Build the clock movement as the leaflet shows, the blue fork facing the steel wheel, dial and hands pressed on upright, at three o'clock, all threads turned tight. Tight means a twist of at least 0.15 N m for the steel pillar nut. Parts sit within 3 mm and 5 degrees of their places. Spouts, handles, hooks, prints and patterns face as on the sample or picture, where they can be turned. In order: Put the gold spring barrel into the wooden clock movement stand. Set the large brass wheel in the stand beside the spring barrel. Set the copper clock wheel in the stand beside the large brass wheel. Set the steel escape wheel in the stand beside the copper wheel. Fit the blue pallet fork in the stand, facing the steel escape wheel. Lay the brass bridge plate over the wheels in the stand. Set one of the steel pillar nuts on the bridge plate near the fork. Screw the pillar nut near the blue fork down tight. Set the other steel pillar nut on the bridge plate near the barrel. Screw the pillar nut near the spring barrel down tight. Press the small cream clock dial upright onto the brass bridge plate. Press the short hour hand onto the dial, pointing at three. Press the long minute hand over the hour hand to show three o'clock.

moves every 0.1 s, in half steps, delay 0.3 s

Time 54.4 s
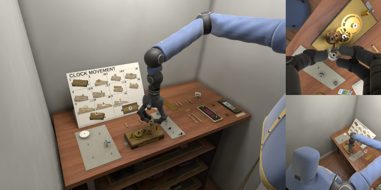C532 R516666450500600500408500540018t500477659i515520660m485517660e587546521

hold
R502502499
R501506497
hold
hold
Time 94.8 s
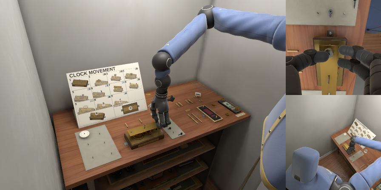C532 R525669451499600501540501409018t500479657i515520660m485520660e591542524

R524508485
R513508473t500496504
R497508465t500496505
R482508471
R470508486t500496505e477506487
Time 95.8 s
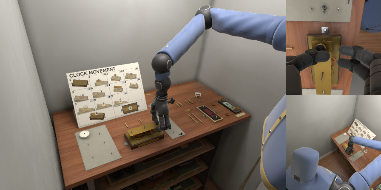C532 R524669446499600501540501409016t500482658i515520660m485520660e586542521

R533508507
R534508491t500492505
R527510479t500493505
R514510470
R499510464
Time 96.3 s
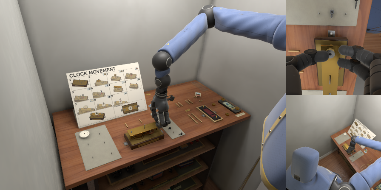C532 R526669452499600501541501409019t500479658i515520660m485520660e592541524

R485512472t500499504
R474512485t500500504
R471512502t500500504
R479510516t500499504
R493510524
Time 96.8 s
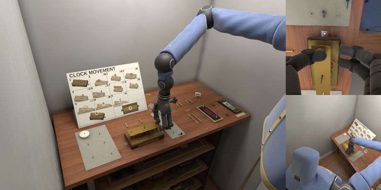C532 R527669446499600501540502408022t500475659i515520660m485520660e589542523

R509510529
R524508524e534502518
R534508509t500493505e532500517
R535510493
R528510476
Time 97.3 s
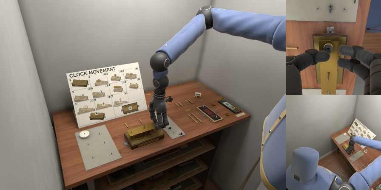C532 R523669450499600501541501409016t500481658i515520660m485520660e589543523

R514510467t500495504
R497512465
R483512473t500497504
R473510487t500498504
R471510502
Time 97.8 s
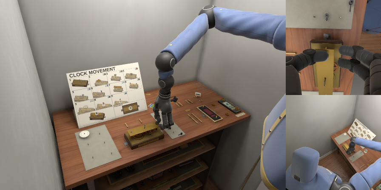C532 R529669449499600501540501409021t500477659i515520660m485520660e591542524

R479510516
R493510524
R509510529t500495504
R524510524
R534508509t500494505e531506515
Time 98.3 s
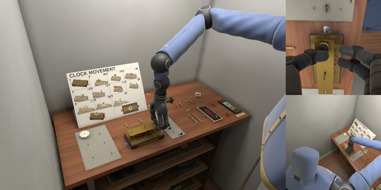C532 R523669448499600501540501408018t500480658i515520660m485520660e587543522

R535508493t500494505e518506509
R528510476t500494505e503510501
R513510468e487510493
R499510464
R483510473t500497504
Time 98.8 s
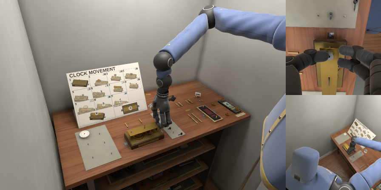C532 R528670451499600501541501409019t500479658i515520660m485520660e593542525

R472510485t500498503
R471510502t500498503
R478510518t500498503
R492510527
R508508528
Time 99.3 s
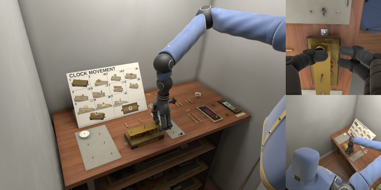C532 R526669446499600501540502408020t500477659i515520660m485520660e587542522

R523508522
R533508507
R536508492
R528508476t500496504
R513508468e487506493
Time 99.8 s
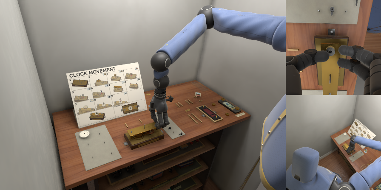C532 R524670452499600501541501409018t500479658i515520660m485520660e591542524

R497510465
R481510472
R472510485t500498503
R472510503
R480508518
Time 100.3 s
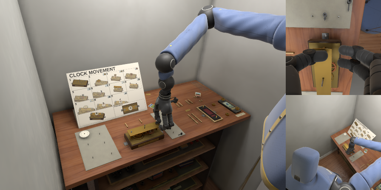C532 R529670447499600501540501408020t500477659i515520660m485520660e590542523

R493508526
R509508529
R515506524
R512506510t500495504
Rt500494504
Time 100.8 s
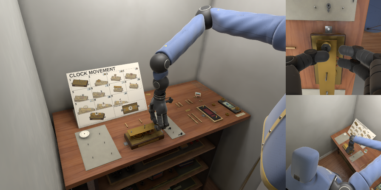C532 R523670449499600501540501409017t500480658i515520660m485520660e588543522

hold
hold
R518506500
R529506496
R530508484t500495504
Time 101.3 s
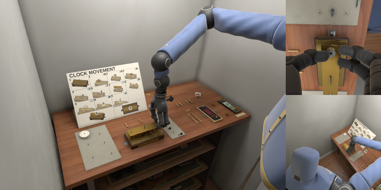C532 R524670452499600501541501409018t500479658i515520660m485520660e591543524

R522508473e494504497
R506508465t500497504e482506491
R492510464t500501503
R478512471t500506502
R472510490t500504502
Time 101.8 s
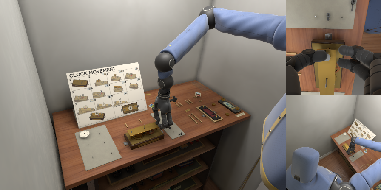C532 R529670450499600501540501408024t500473659i515520660m485520660e592542524

R475510509t500502502
R483508523
R500506530
R515504528
R517496518t500494504
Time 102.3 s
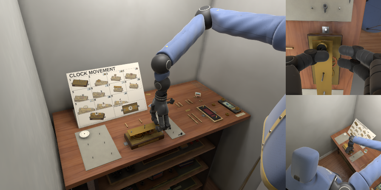C532 R524670447499600501540501408016t500481658i515520660m485520660e587543521

R508490507
R499490503t500495502
R494496506
R496506505t500501498
R498516501e500508500
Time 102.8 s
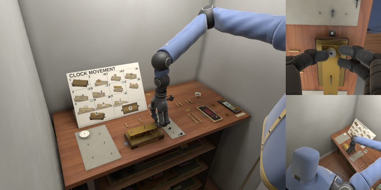C532 R525669452499600500541501409019t500478660i515520660m485520660e591542524

R501518497t500502498
R501514497
hold
hold
hold
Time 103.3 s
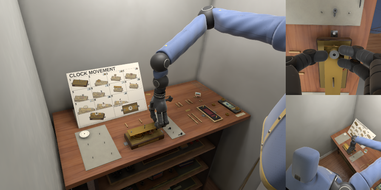C532 R524672454500600500540500409020t500478659i515520660m485520660e591543524

Rt500504500i500496500m500496500
Rt500505500i500495500
R501500497i500495500m500495500
Rt500498500i500500501m500496500
Rm500495500
Ri500501500m500495500
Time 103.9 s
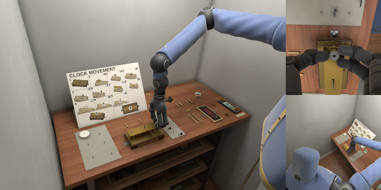C532 R524673454500600500540500409014t500481658i515517660m485517660e591544524

Rm500495500
Rm500495500
Rt500501500i500499500m500501500
Rt500508497i500494498m500495498
Rt500515493i500489495m500490494
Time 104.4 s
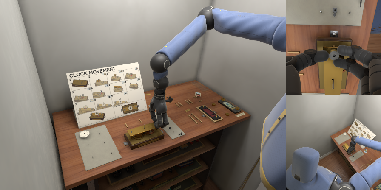C532 R524673453500600500540500409013t500479658i515517660m485510660e591544524

Rt500519489i500485492m500485491
R502500499500506500500t500517490
R502500499500536500500t500517490i500484492
R502498499502566499500t500517490m500487493
R502498499503580501500e509514504
R502498499503584501500
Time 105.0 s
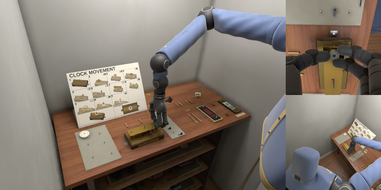C532 R524673454500600500539500408008t500482657i515516660m485508659e591544524

R502498499501586502500
R502498499501586502500e511518503
R502496499503584501500
R501496497502584499500e506508503
R501496497501584502500e501482502
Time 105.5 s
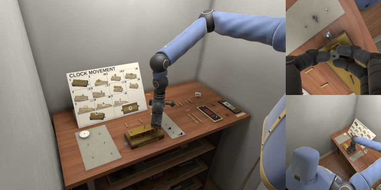C532 R524673454500600500472500404007t500483658i515515660m485510660e593548525

R501496497501578502500m500484490
R501496497502550499500e501494502
R501496497502520499500
hold
R501496497501502502500
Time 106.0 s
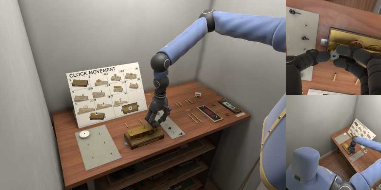C532 R524672454500600500414500449007t500483658i515514660m485511660e594547525

hold
R502496499500508500500
R502496499502538499500
R504496498502570499500
R504496498502586499500e509512504
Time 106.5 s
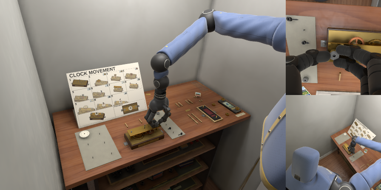C532 R524672454500600500410499456007t500483658i515514660m485511660e594547525

R503498496502590499500
R502498499502592499500
R502500499500584500500e511518503
R504500500500554500500i500491494m500479487
R504500503500522500500
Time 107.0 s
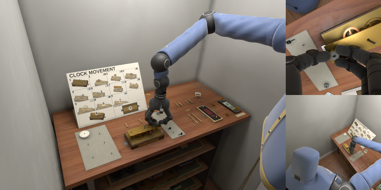C532 R525672453500600500401500511008t500483658i515512660m485514662e594550525

R504500503i500494495m500477486
hold
Rt500513493i500496497m500482490
Rt500504498i500498499m500493497
Rt500499500i500501500m500501500
Rt500498500i500502500m500502500
Rt500496500i500504500m500504500
Rt500495500i500505500m500505500
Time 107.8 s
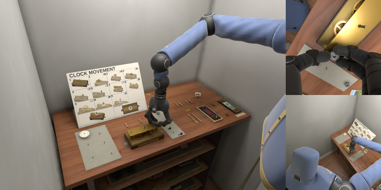C532 R525672453500600500413499549007t500483657i515509659m485516663e595552525

Rt500493501i500513501m500508499
Rt500497501i500515502m500507498
Ri500516503
Ri500506502m500500499
Ri500499501m500498500
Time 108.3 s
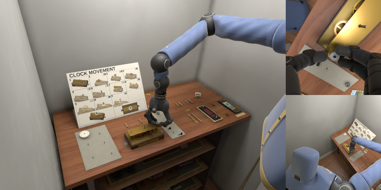C532 R525672453500600500413500549021t500476658i515516658m485522661e595552525

Ri500496500m500497500
hold
hold
hold
R502486499t500497500i500503500m500503500
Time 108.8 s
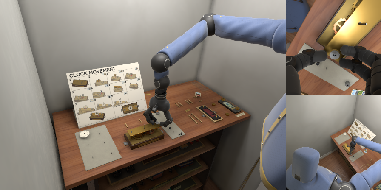C532 R525672454500600500413500549025t500476658i515523660m485523660e595552525

R502474504500492500500e505470504
R504480525500464500500e516464509
R505494547500436500500e531472515
R510508561500424500500e542484519
R508512562500420500500
R508514562500420500500
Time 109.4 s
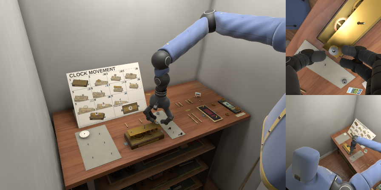C532 R525669456500600500408500539029t500473658i515525660m485525660e596547526

R507516560500420500500
R510516561500418500500
R508514562501418502500e531484511
R508516562501420502500
R507516560501420502500
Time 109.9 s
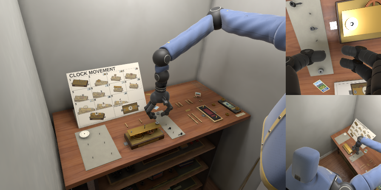C532 R527673473500600500405500469030t500473658i515525660m485525660e606544530

R510518561500420500500e522492507
R508518562500420500500
R508518557503422501500
R506514542503442501500
R503510523501468502500
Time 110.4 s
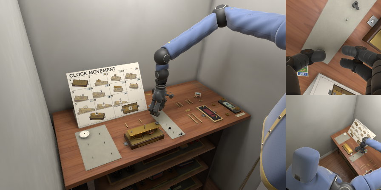C532 R529678490500600499451499413030t500473658i515525660m485525660e613541533

R501506506500486500500
hold
hold
R501502497501486502500e497498499
R501510497501472502500
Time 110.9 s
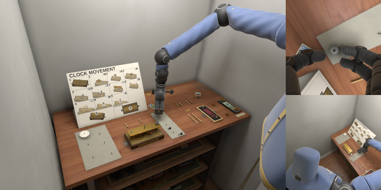C532 R531683500500600500494500400030t500473658i515525660m485525660e616540533

R501522497500478500500
R501532497
R501526497
R503516496
R501506497
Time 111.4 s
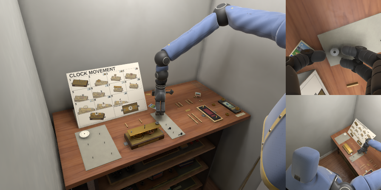C532 R531686500500600500507500400030t500473658i515525660m485525660e614540533

hold
hold
R501496497t500506500i500495500m500495500
R501492497
Ri500495500
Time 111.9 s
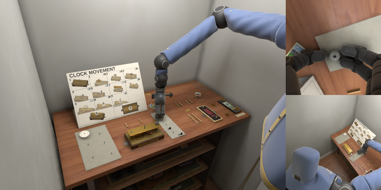C532 R531690500500600500507500400030t500473658i515525660m485525660e613543533

Rt500503500i500495500m500495500
R501498497i500495500
R501500497t500502500i500495500m500496500
Rt500503500i500495500m500495500
Rt500504500i500495500
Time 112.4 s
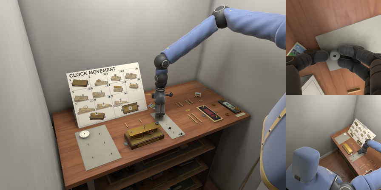C532 R531689500500600500507500400018t500479658i515519660m485520660e614543533

Rt500499500i500495500m500499500
Rt500500499i500500499
Rt500503498i500499498m500498498
hold
Rm500498499
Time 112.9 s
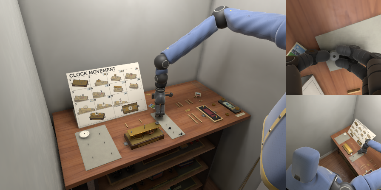C532 R531690500500600500507500400011t500481659i515513661m485515660e613543533

Ri500497499m500497499
R501494497
R501486497t500503499
R501476497
R501468497
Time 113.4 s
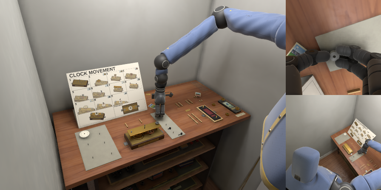C532 R531690500500600500507500400010t500482658i515514660m485515660e613543533

R501466497
R500466496500498500500e503478501
R497464495500496500500
R491452487502490499500
R486440474502482499500
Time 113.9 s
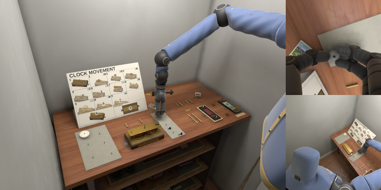C532 R531684500500600500507500400010t500482658i515514660m485515660e615540533

R473428453500464500500
R460428433500446500500e449454480
R444450412500428500500m500496499e420460468
R435476399499418498500i500496498m500496498e398476457
R431492392499412498500t500504499e389484448
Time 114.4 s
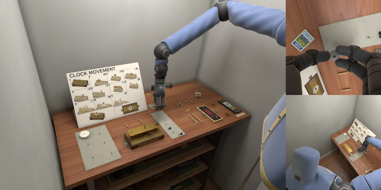C532 R527671494499600500523500403010t500482658i515514660m485515660e613532532

R429496393500412500500m500496498
R431498392500410500500
R433496391500410500500
R434496392498412501500e402488430
R433498395498414501500e406482425
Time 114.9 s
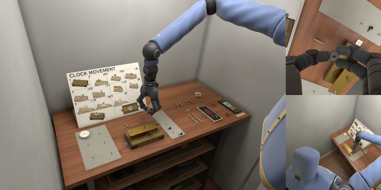C532 R510665469500600500582500443009t500482658i515513660m485514660e587523520

R440502409499424503500
R453508425499438503500
R474510455500462500500
R487508475500480500500
R497508490
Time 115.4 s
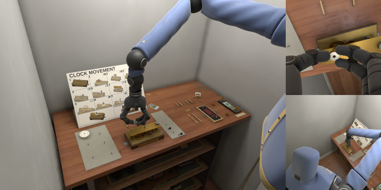C532 R492665442500600500598500519009t500482658i515513660m485514660e560519501

R500506496499498503500
R501504497
hold
hold
hold
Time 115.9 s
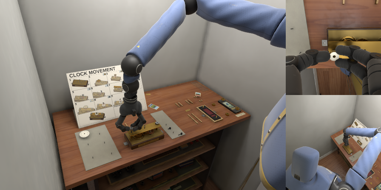C532 R488668436500600500593500538009t500482658i515513660m485514660e554521495

R502502499504500498500
R503508501505500497500
R502508499
R501506497
R500506496
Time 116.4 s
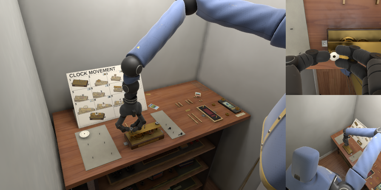C532 R488669436500600501593499538009t500482658i515513660m485514660e554521495

R501504497
R501504497
hold
hold
hold
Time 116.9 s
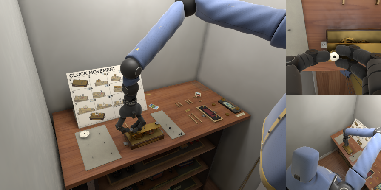C532 R488671436501600502593498538009t500482658i515513660m485514660e553522494

R501500497
hold
hold
R500500496
hold
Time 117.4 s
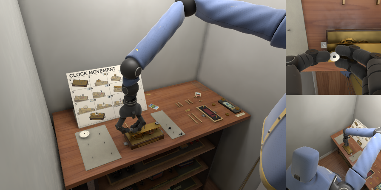C532 R488671436501600502593498538009t500482658i515513659m485514659e553523494

R502500495
R503500494
R504500495
hold
R502498499
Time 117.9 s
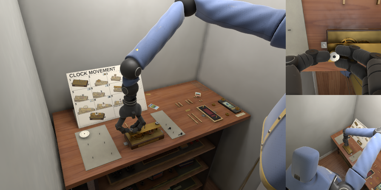C532 R488671436501600502593498538009t500482658i515513659m485514659e552523494

hold
R500496500
hold
R498498501
R499498498
R501498497
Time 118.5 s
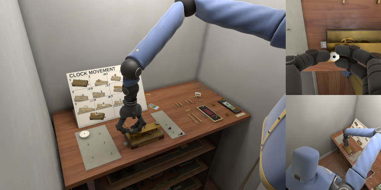C532 R489671436501600502593498538009t500482658i515513659m485514660e553523494

hold
hold
R501500497
R501502497500504500500
R501500497500524500500
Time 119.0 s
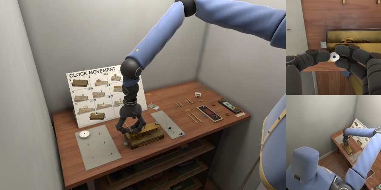C532 R488671436501600502593498538009t500482658i515512659m485514660e553523494

R501498497501546502500e503516505
R501498497501568502500
R501498497501584502500
R501498497499592503500
R501500497499594503500t500504498i500498500m500495497e513540516
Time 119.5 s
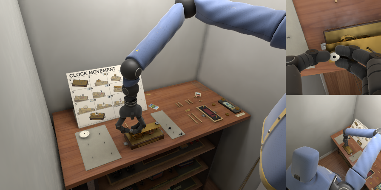C532 R488672436501600502599499516008t500482658i515512659m485514660e553525495

R501500497498592501500
R501498497500592500500
R501498497500592500500
R500500496499586503500
R498498496499554503500e507518510
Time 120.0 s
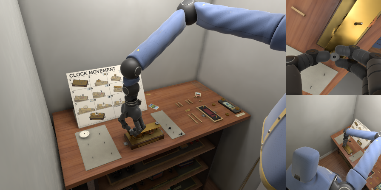C532 R489672436500600501577500437008t500482658i515512659m485514660e557533500

R498498496500520500500
hold
hold
Rt500503499i500499500m500496498
Rt500501499m500499499
